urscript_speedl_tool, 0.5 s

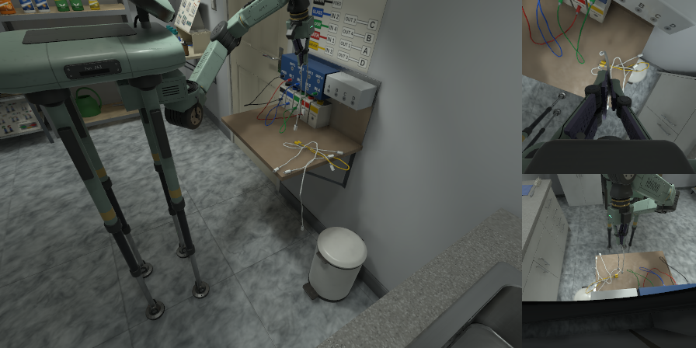R 171 300 1068, 23 96 15, 82 -11 -57, 4. Base. Camera 1495, 2 63 78, 100 -2 0

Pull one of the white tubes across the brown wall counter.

speedl(in_tool([0.000, 0.000, 0.000, 0.00, 0.00, 0.00]), a=5)
rq_move(255)
set_base([0.000, 0.000, 0.000])
